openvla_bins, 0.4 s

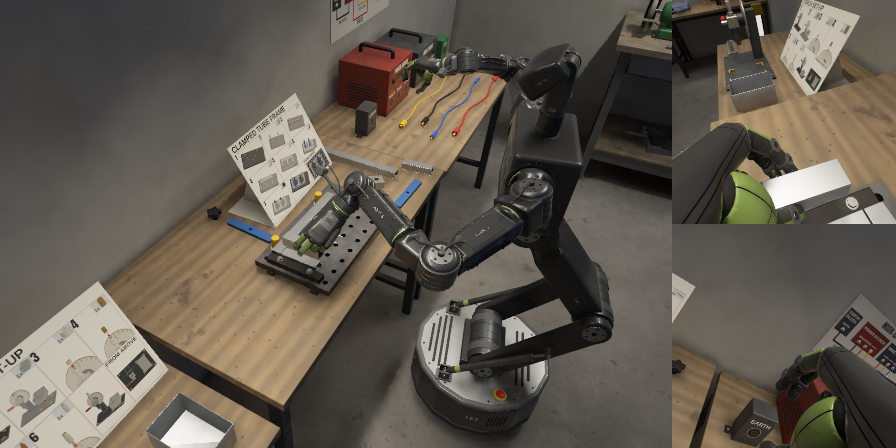R 268 -493 1739, -38 49 79, -65 -74 14, 50, tips 15 14 124, 24 80 126, 6 80 125, -10 40 66, -22 39 59. L -85 54 1326, -43 51 75, 48 -57 67, 24, tips 15 -26 124, 25 -64 126, 6 -65 125, -10 -43 56, -22 -42 51. Base. Camera 1892, 1 -76 -65

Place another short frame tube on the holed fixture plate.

128 128 129 128 128 128 134 128 128 128 128 128 128 128 128 128 128 128 128 128 128 128 153 95 187 128 128 128 23 128 128 128 128 128 128 128 128 128 128 128 128 128 128 128 128 128 128
